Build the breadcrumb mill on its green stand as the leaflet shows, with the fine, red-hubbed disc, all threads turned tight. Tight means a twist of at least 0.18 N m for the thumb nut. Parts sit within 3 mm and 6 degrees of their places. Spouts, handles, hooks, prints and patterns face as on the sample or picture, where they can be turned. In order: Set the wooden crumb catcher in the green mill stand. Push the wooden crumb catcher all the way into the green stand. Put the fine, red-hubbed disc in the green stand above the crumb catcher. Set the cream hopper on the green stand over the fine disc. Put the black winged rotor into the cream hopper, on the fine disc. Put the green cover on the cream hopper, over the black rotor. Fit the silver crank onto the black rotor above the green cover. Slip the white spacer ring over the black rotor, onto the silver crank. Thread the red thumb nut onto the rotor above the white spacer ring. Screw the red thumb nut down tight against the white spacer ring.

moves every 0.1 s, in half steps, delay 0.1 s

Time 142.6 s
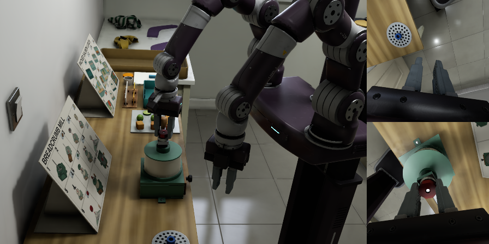C529 R496665532499600499405500533031e536557558 L537656455501600500591499458023e578547479

R502498500500524500500
hold
hold
R502498500498500500511
hold
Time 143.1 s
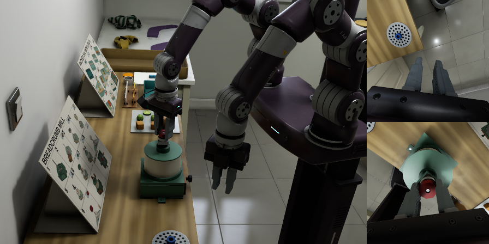C529 R496665532499600499419500559031e536557558 L536656455501600500591499458023e578547479

hold
hold
R502498502500492500500
R502498502500454500500
R502498502500412500500
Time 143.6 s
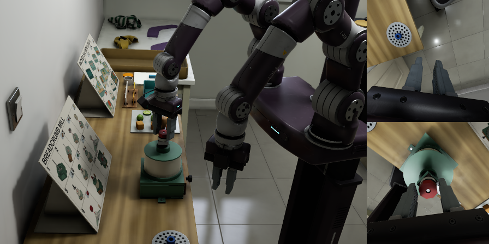C529 R496665532499600499416500554042e536557558 L536656455501600500591499458023e578547479

R502500502500392500500
R502500502500388500500
R504498501500388500500
R504498501500388500500
R502498502498388500500
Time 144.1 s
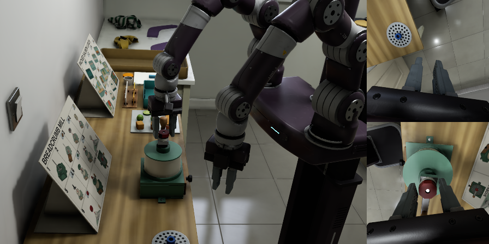C529 R496665532500600500409500458042e536557558 L536656455501600500591499458023e578547479

R502498502498388500500
R502498502500388502500
R502498502500388502500
R502498500500388500500
R502500500500388500500
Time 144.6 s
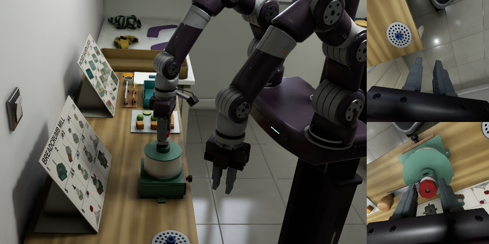C529 R496665532499600499491499400042e536557558 L537656455501600500591499458023e578547479

R502500502500388500500
R502498502500388500500e495496497 Le498502500
R502498502500388500500
R502498500498388500500
R502500500498388500500
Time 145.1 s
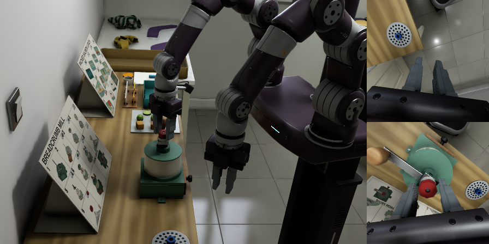C529 R496665532500600500582500443042e536556558 L536656455501600500591499458023e578547479

R502498502500388502500
R502498502500388502500
R502498502500388502500
R502498502500388500500
R502498500500394500500
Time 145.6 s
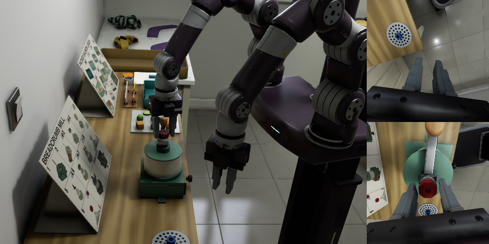C529 R496665532499600499591501542042e536556558 L537656455501600500591499458023e578547479

R502498500498422500500
R502500502498454502500
R502498502500480502500
hold
hold
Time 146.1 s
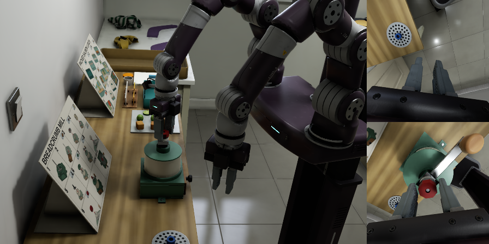C529 R496665532499600499558501581042e536556558 L536656455501600500591499458023e578547479

R502500500500500500486
hold
R502498502
hold
hold
R500498502500500500496
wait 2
R502498502500546500500
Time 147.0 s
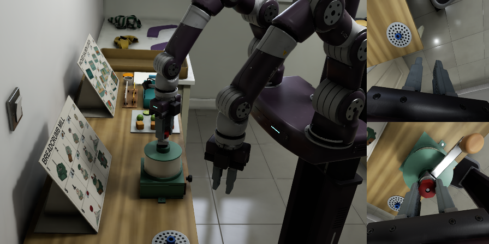C529 R497665532499600499558501581031e536556558 L537656455501600500591499458023e578547479

R502498502500590500500
R502498502500606500500
R502498502500606500500
R502498502500608498500
R502498502500608498500
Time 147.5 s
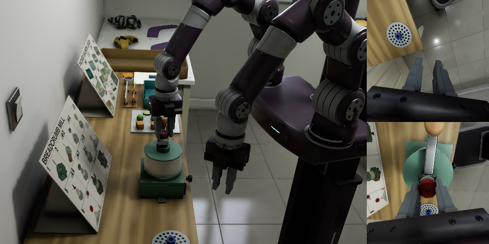C529 R496665532499600499597501523031e536556558 L536656455501600500591499458023e578547479

R502498502500606498500
R502498502500606498500
R504498503500608498500
R504498503500608498500
R504498503500608498500
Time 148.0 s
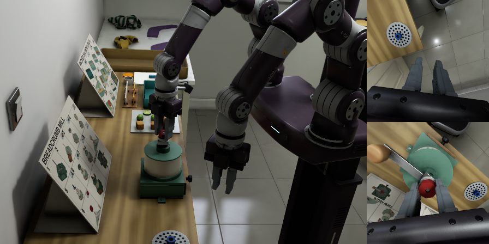C529 R496665532499600500571500430031e536556558 L536656455501600500591499458023e578547479

R504498501500608498500
R504498501500608498500
R504498501498606498500
R504498501498606498500
R504498501500608498500
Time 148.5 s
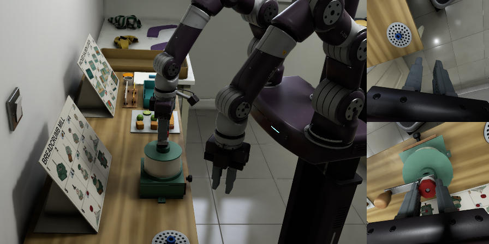C529 R496665533499600500480500402031e536556558 L536656455501600499591499458023e578547479

R504498501500608498500
R504498501498608500500
R504498499500608500500
R502498498500608498500
R502498498498606500500
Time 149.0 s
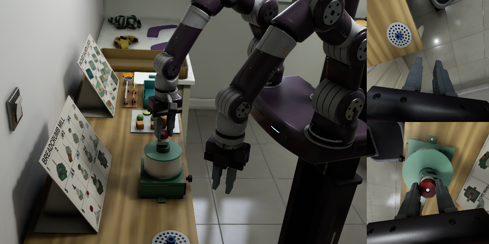C529 R496665533499600500406499465031e536556558 L536656455501600499591499458023e578547479

R502498498500606500500
R502498498500608498500
R502498498498600500500
R502498498498562500500
R502498498500524500500
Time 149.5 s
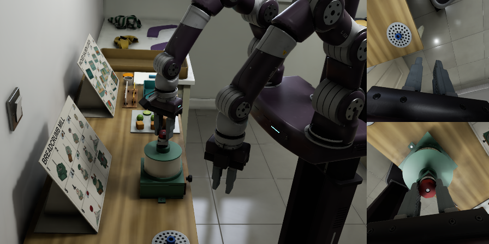C529 R497665533499600499419500558031e536556558 L536656455501600499591499458023e578547479

hold
hold
R500498500498498500511
hold
R502498500
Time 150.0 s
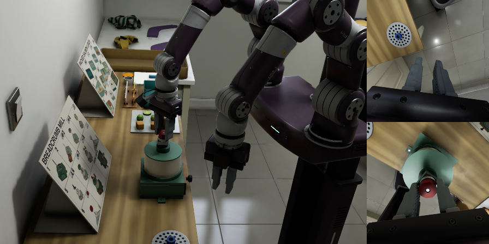C529 R496665533499600499425500566042e536556558 L536656455501600499591499458023e578547479

hold
R502498502500494500500
R502498502500460500500
R502498500500422500500
R502500500500402500500
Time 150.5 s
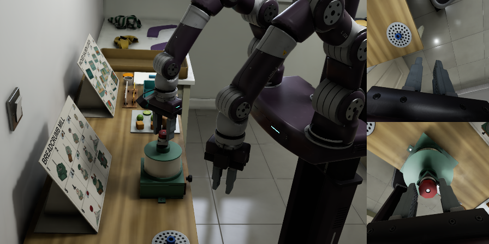C529 R496665532500600499417500556042e536556558 L537656455501600500591499458023e578547479

R502500502500400502500
R502498502500400502500
R502498500500400500500
R502498500498400500500
R502498502498406500500
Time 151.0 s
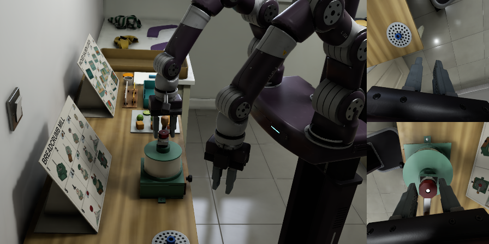C529 R497665532499600500405499468042e536557558 L537656455501600500591499458023e578547479

R502498502500434500500
R502498502500466500500
R502498500500488500500
hold
hold
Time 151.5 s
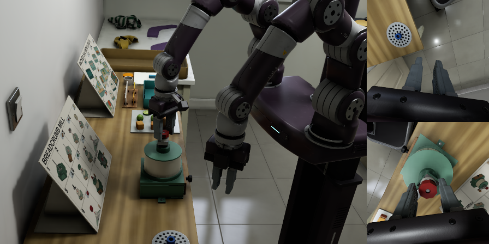C529 R497665532500600499433499426042e536557558 L536656455501600500591499458023e578547479

R502498502500500500486
hold
hold
hold
hold
R502498502500500500496
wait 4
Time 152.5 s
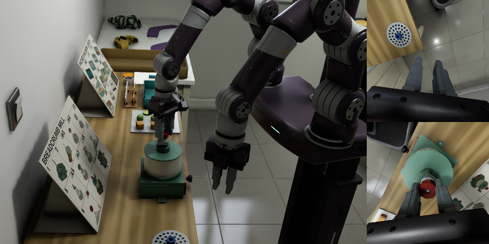C529 R497665532500600500433500426031e536557558 L537656455501600500591499458023e578547479

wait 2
R499498504500540500500
R499498504500580500500
R501498504500596500500
R501498504500598500500
R501498504500598500500
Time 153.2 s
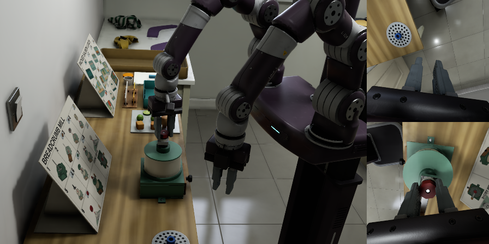C529 R496665532500600499404500472031e536557558 L537656455501600500591499458023e578547479

R501498504500590500500
R501498504500558500500
hold
hold
hold
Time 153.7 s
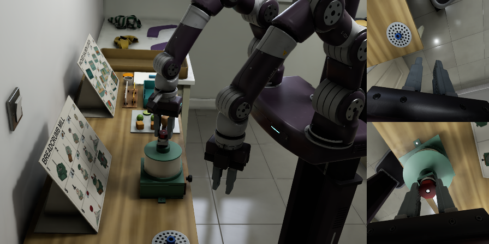C529 R496665532499600499403500524031e536556558 L537656455501600500591499458023e578547479

R501498504500502500511
hold
hold
hold
R502498500500478500500
R502498500500440500500
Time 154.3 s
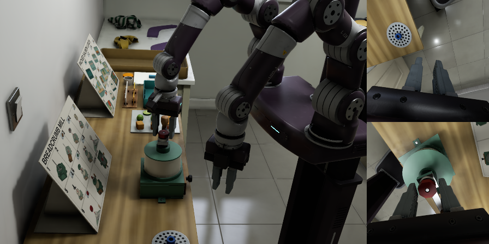C529 R496665533499600499403500524042e536556558 L536656455501600499591499458023e578547479

R502498500500414500500
R502498502500406500500
R502500502500422500500
R502500502500452500500
R502498500500478500500
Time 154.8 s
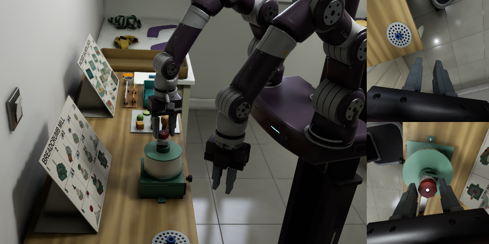C529 R496665533500600499410500457042e536557558 L536656455501600500591499458023e578547479

hold
hold
R504498503500500500486
hold
hold
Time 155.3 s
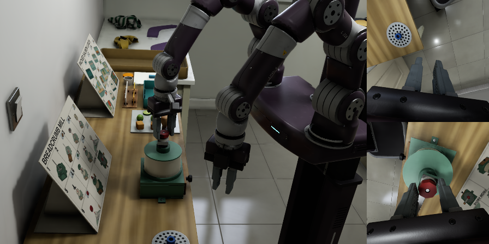C529 R496665533500600500414500448030e536557558 L537656455501600500591499458023e578547479

hold
R502500502500500502496
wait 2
R502500502500540500500
R502500502500580500500
R502498502500598500500
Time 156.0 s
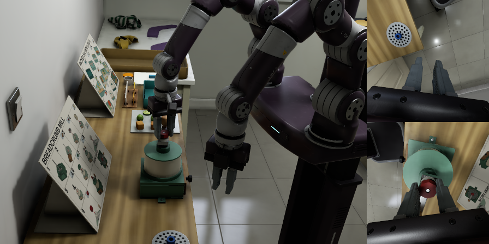C529 R496665532500600500406500465033e536557558 L537656455501600500591499458023e578547479

R502498502500600500500
R502498502500602500500
R502498500500594500500
R502498500500560500500
hold
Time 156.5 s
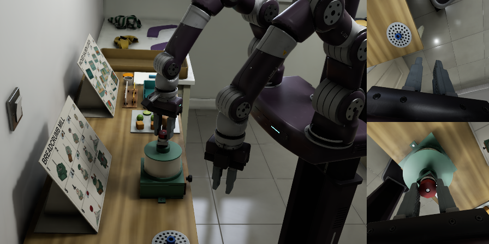C529 R496665532499600499411500547033e536556558 L537656455501600500591499458023e578547479

hold
hold
R502498502500504498514
hold
hold
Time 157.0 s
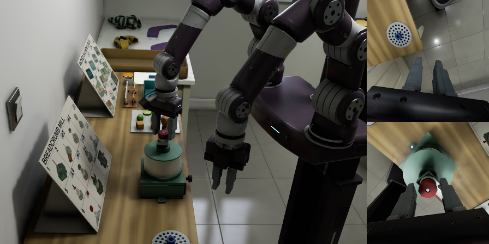C529 R496665533500600499414500551046e536556558 L537656455501600500591499458023e578547479

hold
R502488502500498502500
R501468504500494502500
R502456511500490502500
R504458521502488500500
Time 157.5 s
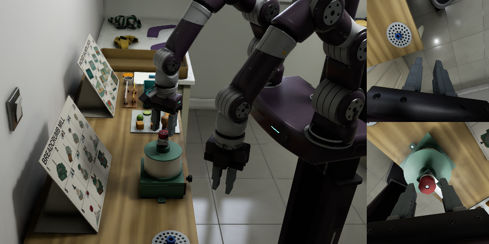C529 R496661533499600499413500549046e537555559 L536656455501600500591499458023e578547479

R503468535502488500500
R502480547500488500500
R502492562500488500500
R503502576500486500500
R503506576500486500500
